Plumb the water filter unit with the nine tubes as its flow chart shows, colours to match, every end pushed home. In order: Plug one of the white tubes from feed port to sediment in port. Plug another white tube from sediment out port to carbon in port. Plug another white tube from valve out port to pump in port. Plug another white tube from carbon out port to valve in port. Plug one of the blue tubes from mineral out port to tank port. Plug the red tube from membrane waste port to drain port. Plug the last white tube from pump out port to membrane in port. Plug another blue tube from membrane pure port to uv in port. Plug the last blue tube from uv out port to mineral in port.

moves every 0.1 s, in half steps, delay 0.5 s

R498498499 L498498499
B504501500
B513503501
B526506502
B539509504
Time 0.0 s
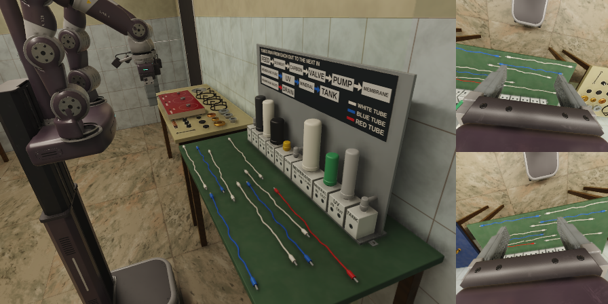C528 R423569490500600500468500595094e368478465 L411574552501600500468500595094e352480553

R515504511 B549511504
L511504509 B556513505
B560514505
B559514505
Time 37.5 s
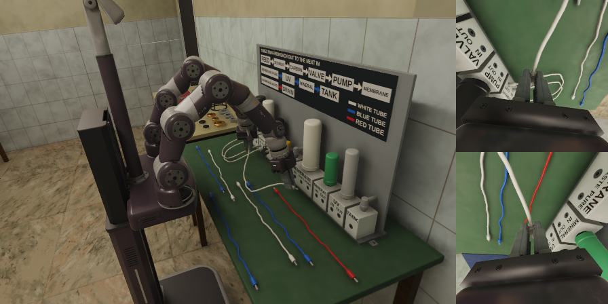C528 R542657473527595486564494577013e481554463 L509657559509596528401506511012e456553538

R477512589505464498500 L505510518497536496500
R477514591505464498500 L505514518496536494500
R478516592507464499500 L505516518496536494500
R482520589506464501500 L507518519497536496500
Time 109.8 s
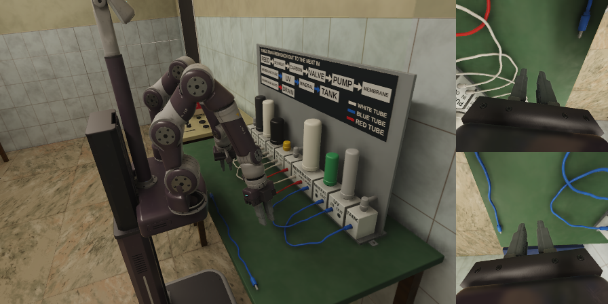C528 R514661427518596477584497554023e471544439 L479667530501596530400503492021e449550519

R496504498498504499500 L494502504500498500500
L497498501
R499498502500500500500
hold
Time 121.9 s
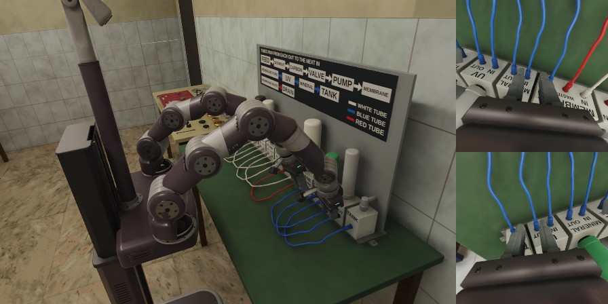C528 R569664439522593529467479592030e505564415 L554664480535593492467521592030e476571490

L490500502
R497500501
hold
hold
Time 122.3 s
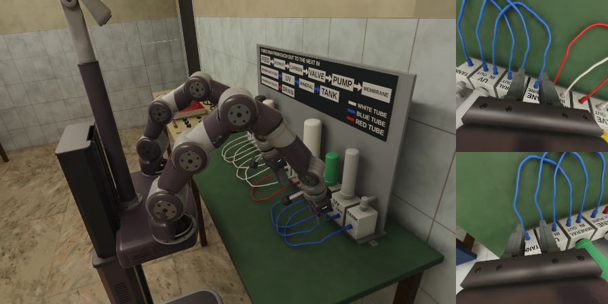C528 R556658428522593529467479592030e496554409 L537658481535593491467521592030e465559491

hold
hold
R496496500 L496496500
hold
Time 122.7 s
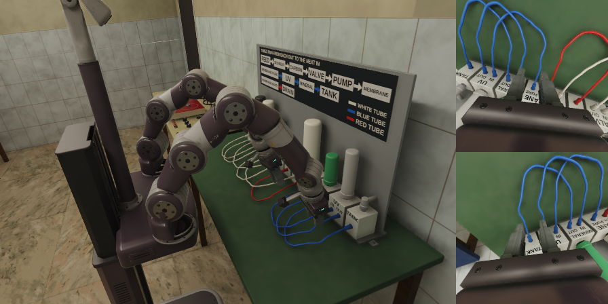C528 R554658426521594528467479592030e495553408 L534658481535593491467521592030e463557491

hold
hold
hold
hold
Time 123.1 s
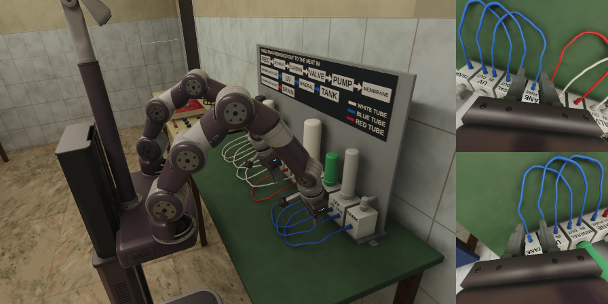C528 R554658426521594528467479592030e495553408 L534658481534594491467521592030e463557491

hold
hold
hold
hold
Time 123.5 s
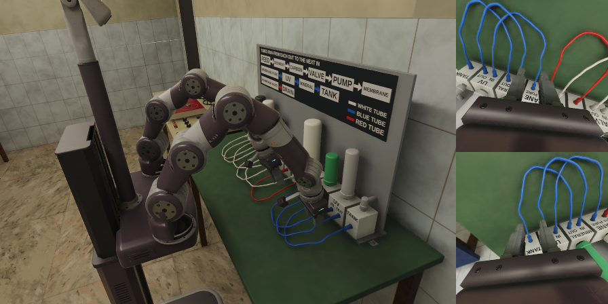C528 R554658426521594528467479592030e495553408 L534658481534593491467521592030e463557491

hold
hold
hold
hold
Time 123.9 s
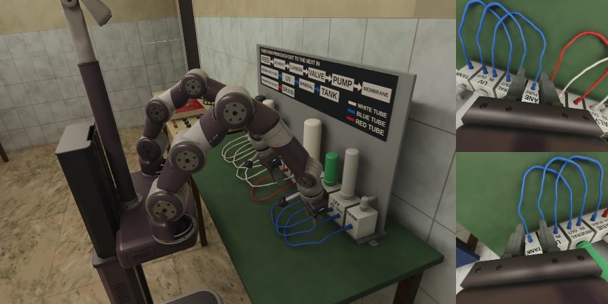C528 R554658426521594528467479592030e495553408 L534658481534594491467521592030e463557491

done
